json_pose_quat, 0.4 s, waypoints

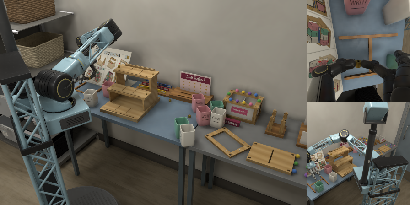R 415 631 90, -8 -22 -97, -93 -34 15, 12, tips 0 -20 158, 30 106 170, 0 15 160, -30 112 168. Base. Camera -137 -1249 1020, 43 74 -52, 85 -52 -3
{"arm": {"position": [0.415, 0.631, 0.090], "rotation": [0.114, 0.819, -0.561, 0.028], "gripper": 0.012, "thumb": [0.000, -0.020, 0.158], "index": [0.030, 0.106, 0.170], "middle": [0.000, 0.015, 0.160], "ring": [-0.030, 0.112, 0.168]}, "base": [0.000, 0.000, 0.000]}

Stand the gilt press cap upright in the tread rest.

{"arm": {"position": [0.409, 0.640, 0.116], "rotation": [0.033, 0.794, -0.598, -0.102], "gripper": 0.000, "thumb": [0.000, -0.018, 0.157], "index": [0.030, 0.101, 0.174], "middle": [0.000, 0.011, 0.158], "ring": [-0.030, 0.107, 0.170]}, "base": [0.000, 0.000, 0.001]}
